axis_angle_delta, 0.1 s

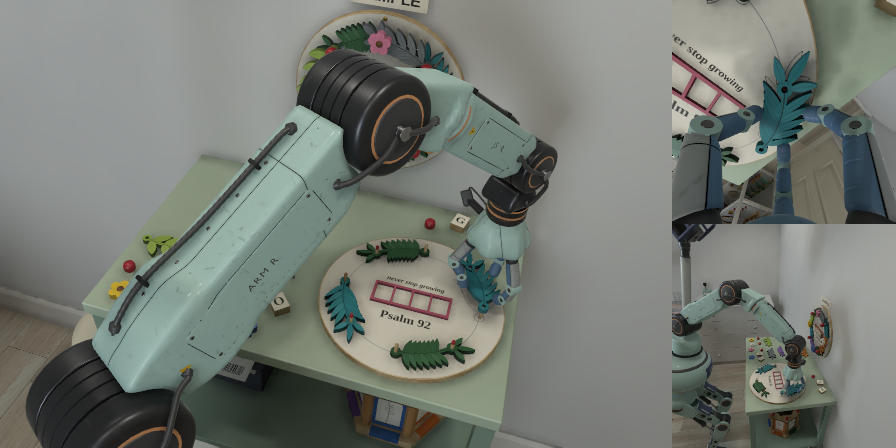R 483 -327 47, 0 -1 -100, 22 -98 0, 52, tips 0 -35 146, 29 17 146, -30 17 146. Base. Camera -280 -272 812, 72 19 -67, 29 -96 4

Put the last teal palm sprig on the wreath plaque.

position: 0.0 0.0 -0.2; gripper: 3.7; thumb: 0.0 0.7 -0.2; index: -0.7 -0.5 -0.2; middle: 0.8 -0.6 -0.2
base: 0.0 0.0 0.0
